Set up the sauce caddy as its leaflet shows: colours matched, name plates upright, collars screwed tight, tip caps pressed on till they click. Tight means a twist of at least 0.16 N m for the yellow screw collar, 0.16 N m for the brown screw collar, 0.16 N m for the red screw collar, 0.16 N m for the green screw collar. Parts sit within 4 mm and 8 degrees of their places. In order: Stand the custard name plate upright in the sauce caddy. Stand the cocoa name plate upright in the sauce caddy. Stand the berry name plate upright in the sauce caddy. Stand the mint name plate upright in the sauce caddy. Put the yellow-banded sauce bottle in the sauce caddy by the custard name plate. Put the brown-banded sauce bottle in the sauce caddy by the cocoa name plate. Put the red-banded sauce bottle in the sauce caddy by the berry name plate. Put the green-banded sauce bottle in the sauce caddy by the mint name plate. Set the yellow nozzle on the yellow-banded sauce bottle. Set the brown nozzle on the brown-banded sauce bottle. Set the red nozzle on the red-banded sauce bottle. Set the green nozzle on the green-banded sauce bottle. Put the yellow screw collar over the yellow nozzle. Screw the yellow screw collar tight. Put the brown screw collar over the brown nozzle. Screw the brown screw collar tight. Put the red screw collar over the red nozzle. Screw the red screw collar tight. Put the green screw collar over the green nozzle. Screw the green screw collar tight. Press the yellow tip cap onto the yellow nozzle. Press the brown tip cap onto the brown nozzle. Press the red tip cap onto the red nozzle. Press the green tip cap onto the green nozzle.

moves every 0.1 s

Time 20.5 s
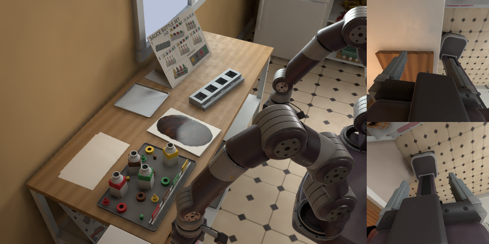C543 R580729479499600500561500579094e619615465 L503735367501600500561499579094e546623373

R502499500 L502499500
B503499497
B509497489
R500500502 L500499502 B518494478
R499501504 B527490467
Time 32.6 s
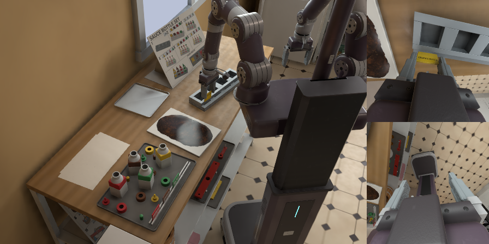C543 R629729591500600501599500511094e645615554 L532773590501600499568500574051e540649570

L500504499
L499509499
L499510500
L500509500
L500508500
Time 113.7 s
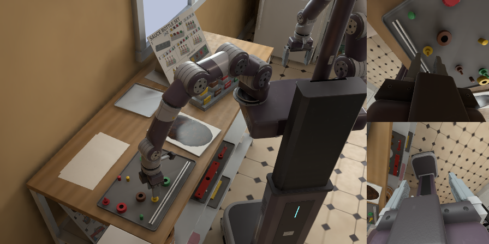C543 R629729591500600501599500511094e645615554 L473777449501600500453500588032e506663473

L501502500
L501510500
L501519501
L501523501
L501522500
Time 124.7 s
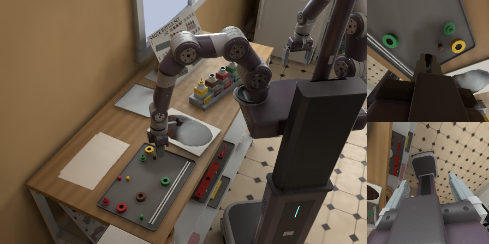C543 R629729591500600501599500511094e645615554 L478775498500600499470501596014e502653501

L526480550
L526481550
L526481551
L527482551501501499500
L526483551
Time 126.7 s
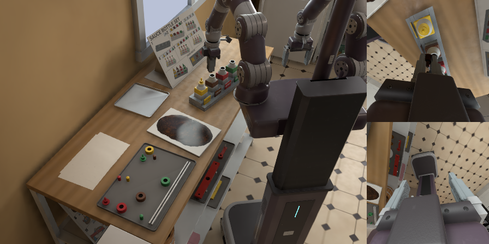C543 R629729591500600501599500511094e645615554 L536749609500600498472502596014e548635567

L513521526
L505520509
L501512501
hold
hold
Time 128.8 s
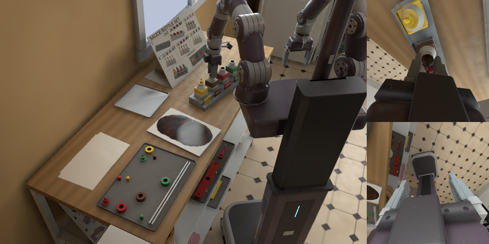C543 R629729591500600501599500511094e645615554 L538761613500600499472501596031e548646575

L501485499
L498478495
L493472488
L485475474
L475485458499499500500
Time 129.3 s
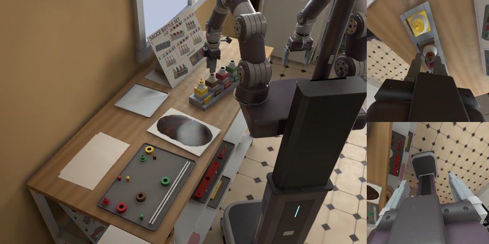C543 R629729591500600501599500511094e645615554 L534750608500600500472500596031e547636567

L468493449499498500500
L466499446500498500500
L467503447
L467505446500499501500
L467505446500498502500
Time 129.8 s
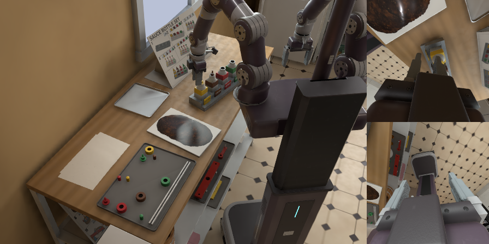C543 R629729591500600501599500511094e645615554 L516749580501600501469499595031e536630552

L467506446500498503500
L467507446500498503500
L466507446500498503500
L467508446499499503500
L467508446499499504500
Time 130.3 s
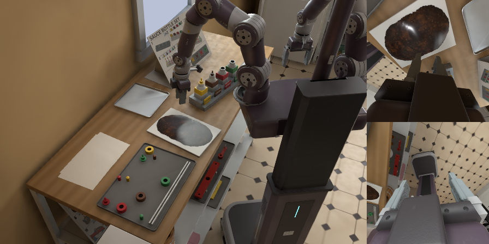C543 R629729591500600501599500511094e645615554 L497753552497600503466496594031e523632537

L467508446499498504500
L468509446498498504500
L467509445498498505500
L467509445498498505500
L468509446497498504500
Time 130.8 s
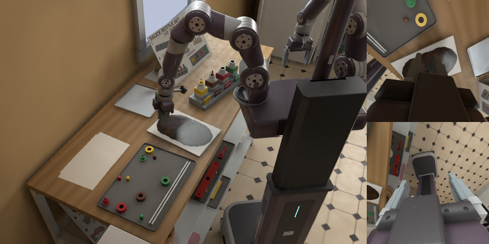C543 R629729591500600501599500511094e645615554 L477759523491600503463494593031e511637519

L468509446497498504500
L467510445497498504500
L468510446496498503500
L467510446495499503500
L467510446494498502500
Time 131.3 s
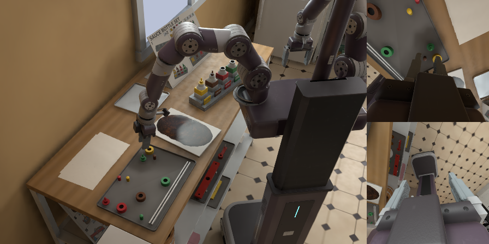C543 R629729591500600501599500511094e645615554 L459765495486599498461496592031e503648503

L467510446494498502500
L468509447495498503500
L468510447497498503500
L467510447498498503500
L467511447
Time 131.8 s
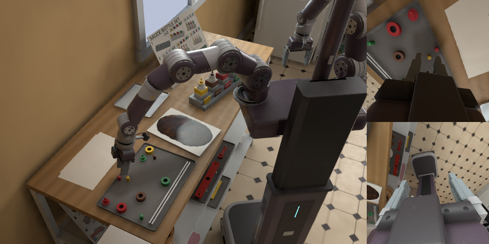C543 R629729591500600501599500511094e646615554 L439771466483598492457500591031e496665488

L468511448498499503500
L473511456498498503500
L482511471
L491508485
L497503494499500502500
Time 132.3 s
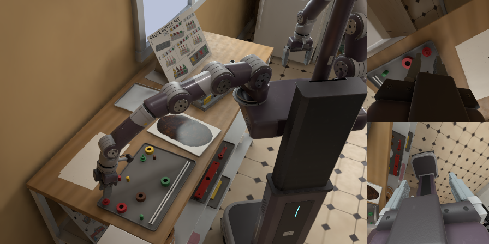C543 R629728591500600501599500511094e646615554 L427777447481598491456500590031e493688480

hold
hold
hold
hold
hold
L502499502
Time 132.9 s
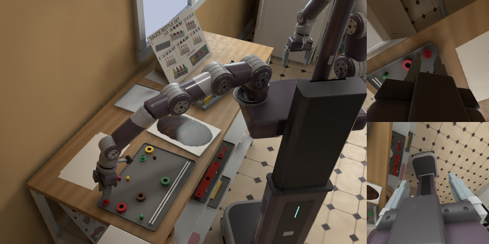C543 R629728591500600501599500511094e646615554 L426777446480597490456500590031e494689479

hold
hold
hold
L501509501500500499500
L502520501501500498500
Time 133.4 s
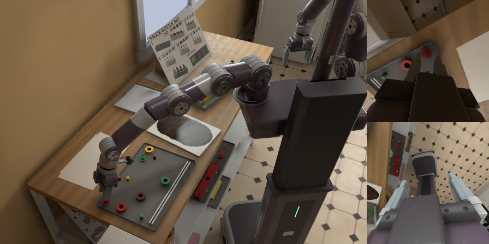C543 R629729591500600501599500511094e646615554 L427780447481598490456500590031e493691480

L502524501
L501522500
L501513500
L502504501500500501468
hold
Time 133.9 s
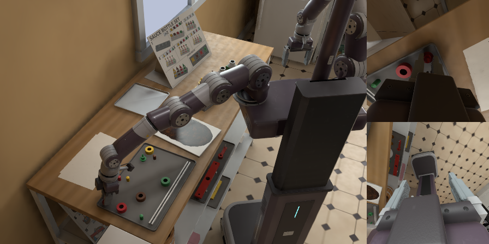C543 R629728591500600501599500511094e646615554 L427788447481598491456500590015e495703480

hold
hold
L501497501
L502489503500501500500
L506480508500503500500
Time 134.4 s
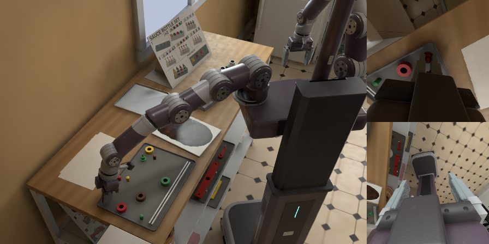C543 R629728591500600501599500511094e646615554 L427785448481598491457500590014e494699480

L515475521500507498500
L524473534500510497500
L531474544500513497500
L535477550500515496500
L536480552500515496500
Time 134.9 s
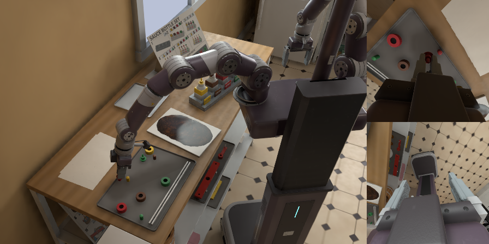C543 R629729591500600501599500511094e645615554 L442772469482598494478502598014e496667488

L536483552500515496500
L536485551501515496500
L536485552501516496500
L536486553501516497500
L535487553500516497500
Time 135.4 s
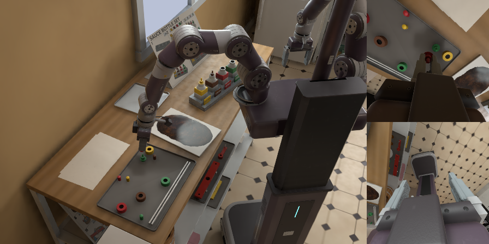C543 R629729591500600501599500511094e645615554 L462764497486599498508503600014e504648502

L535487553500516497500
L536487553500515497500
L536488553501515498500
L536489552501516498500
L535489552501516498500
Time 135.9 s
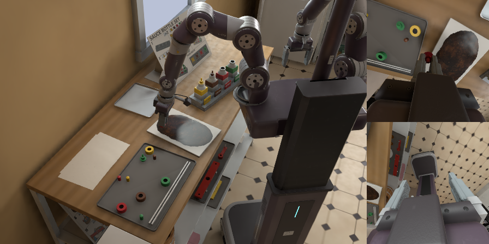C543 R629729591500600501599500511094e645615554 L481758525488599500536504593014e514637519

L535489553501516498500
L536489553502516499500
L536489553502516499500
L536490554502516499500
L536490554502516499500
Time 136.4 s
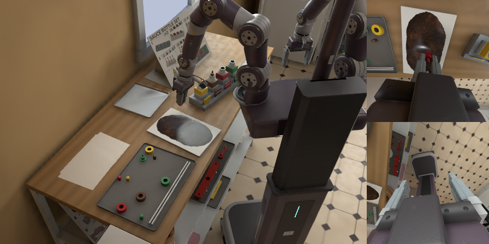C543 R629729591500600501599500511094e645615554 L501752553490599505562503578014e527630535

L537490554502516499500
L538490554502516499500
L538491554502516499500
L538491554503516498500
L538492554503516498500
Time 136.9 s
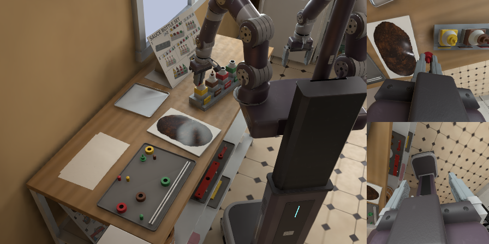C543 R629729591500600501599500511094e645615554 L521747582492599510583501556014e541628548

L537493554503516499500
L537494553503516499500
L537495554503516499500
L537497554503516499500
L537499553503516499500
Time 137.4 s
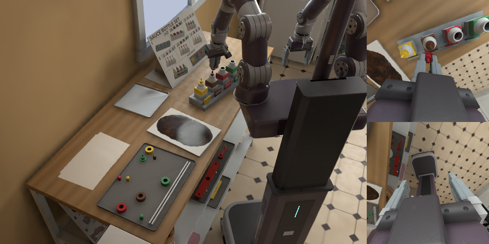C543 R629729591500600501599500511094e645615554 L541745611496599515596499529014e552631561

L536506552503516500500
L533515549503515501500
L524521535503511501500
L512522516502506500500
L504515504
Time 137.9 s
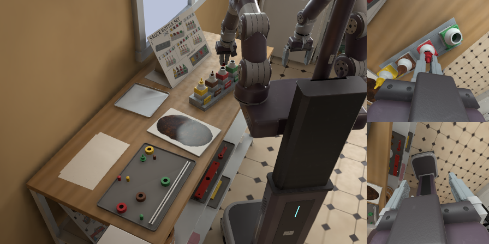C543 R629729592500600501599500511094e645615554 L553755629498598518599500510014e558643574

L500506500
hold
hold
hold
hold
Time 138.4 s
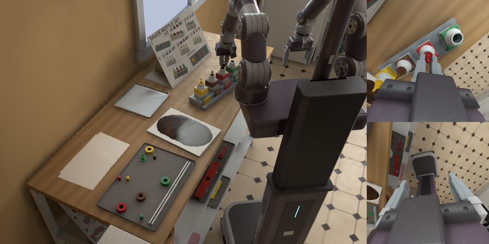C543 R629729591500600501599500511094e645615554 L553756629498598518599500510014e558644575

hold
L500498498
hold
hold
hold
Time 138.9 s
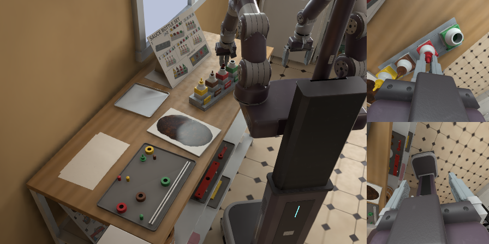C543 R629729591500600501599500511094e645615554 L553756629498598518599500510014e558644575

L501503498
L501505498501500500500
L500505498
L500504498
L500504499
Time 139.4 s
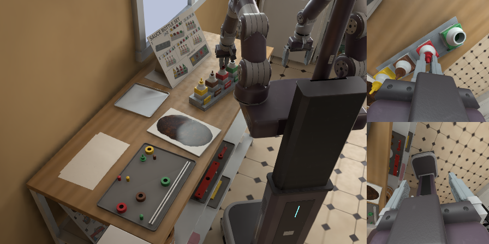C543 R629729591500600501599500511094e645615554 L553758628498598519599500510014e558645575

L501504499
L501504499
L500503499
L500501499
hold
hold
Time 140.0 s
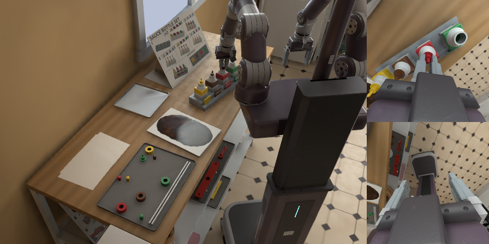C543 R629729591500600501599500511094e645615554 L553760628498598520599500510014e558647576

L500501498500500500517
hold
hold
hold
L501493499
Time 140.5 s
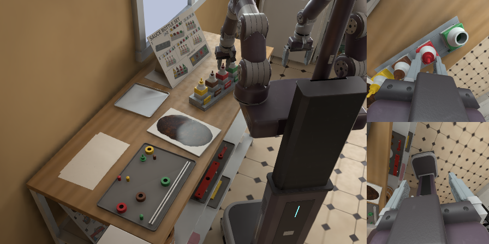C543 R629729591500600501599500511094e645615554 L553760628498598519599500510031e558647576

L501485499
L498477495
L493471488499500500500
L483475475498500500500
L472486460498500500500
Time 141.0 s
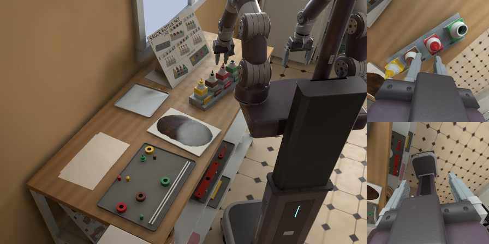C543 R629729591500600501599500511094e645615554 L547748621498598518600500510031e556637569

L465495451497500501500
L463502447495500503500
L463506447495500504500
L463508447495499503500
L463509448495499502500
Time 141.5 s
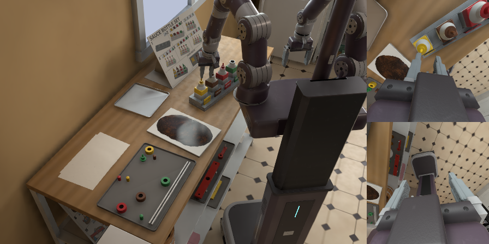C543 R629729591500600501599500511094e645615554 L527751593495599512599504510031e545632557

L463510448495500502500
L463511448495500501500
L464511448495499500500
L463512447495499500500
L464512447495500500500
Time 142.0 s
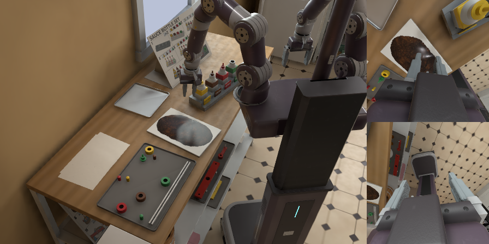C543 R629729591500600501599500511094e645615554 L506757566496600504599504510031e530634548

L464512447496500500500
L465512447496500499500
L465512448497500499500
L464512447497499499500
L464512447
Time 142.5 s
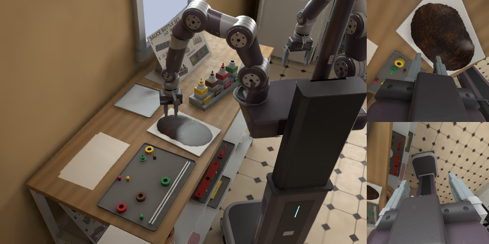C543 R629729591500600501599500511094e645615554 L486764538500600500599500510031e512641532

L465512448498500500500
L465513448498500499500
L465513448
L466513449
L466514449
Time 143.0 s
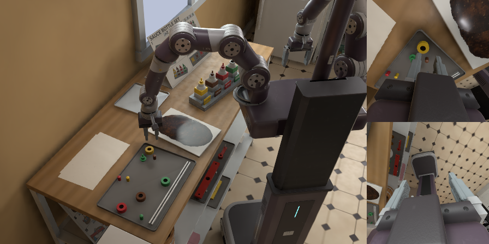C543 R629729591500600501599500511094e645615554 L466772511501600500599499510031e500652514

L471514457
L482513472
L491509485
L497503494
hold
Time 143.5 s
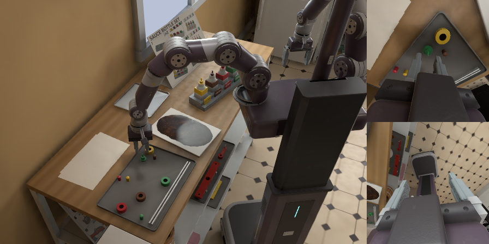C543 R629729591500600501599500511094e646615554 L458777501501600499599499510031e495660506

hold
L500500500500500500500
hold
L501499499
L501504500
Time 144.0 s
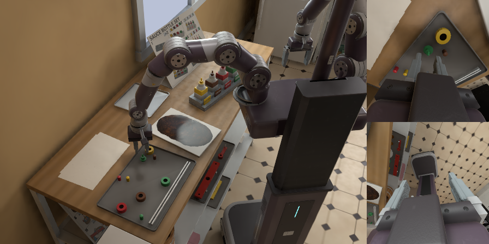C543 R629729591500600501599500511094e645615554 L458777500501600499599499510031e495661506

L501515500
L500522500
L500524500
L501519500
L501509500
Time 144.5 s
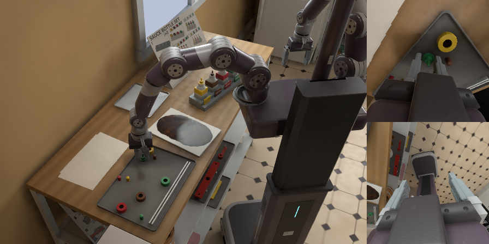C543 R629729591500600501599500511094e645615554 L458789501501600499599499510031e492670505

L501501500500500501468
hold
hold
hold
L501494501
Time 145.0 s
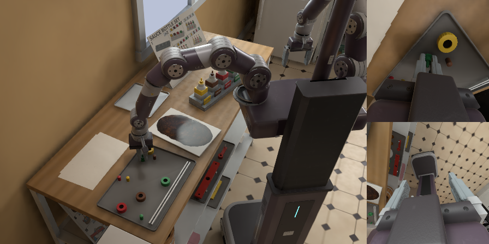C543 R629729591500600501599500511094e645615554 L458788501501600499599499510014e492670505

L503484503
L511476512
L521470527
L529469539
L533472545
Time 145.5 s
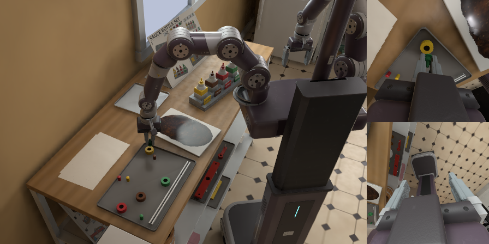C543 R629729591500600501599500511094e645615554 L468774514499600498599501510014e498656513

L534476546
L535479547
L536481547
L536482547
L536483547
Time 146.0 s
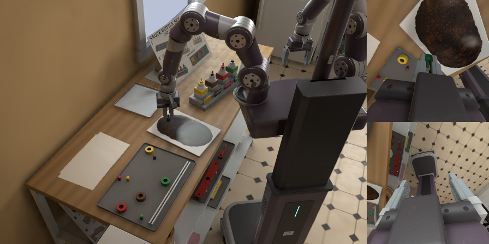C543 R629729591500600501599500511094e645615554 L487763539500600498599501510014e510642530

L536483548
L537484548
L537484549
L536485548
L537485548
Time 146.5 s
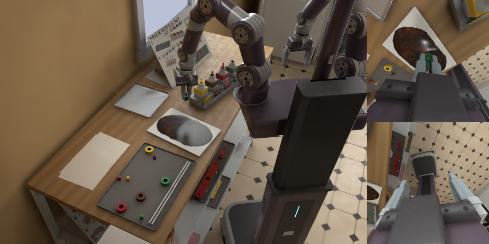C543 R629729591500600501599500511094e645615554 L507755565499600497599501510014e527634546

L537485548
L538485548
L537486548
L537487548
L537488548
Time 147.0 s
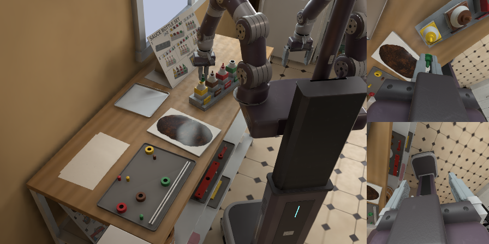C543 R629729591500600501599500511094e645615554 L527748591499600497599501510014e542631557

L537488549
L538489549501500498500
L538490549
L537492549
L537494549
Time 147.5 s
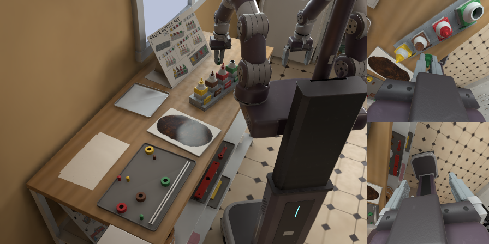C543 R629729591500600501599500511094e645615554 L547743618500600497599500510014e554635569

L538497550
L538501550
L535510546
L530523541
L522529530
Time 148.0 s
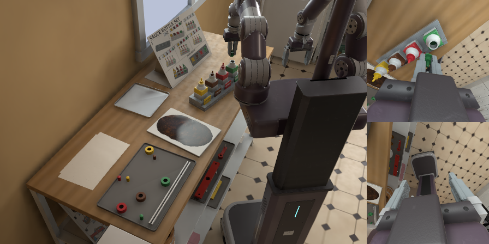C543 R629729591500600501599500511094e645615554 L565750642500600496599500510014e564652584

L511528514
L503518503
L501507500
hold
L500500499
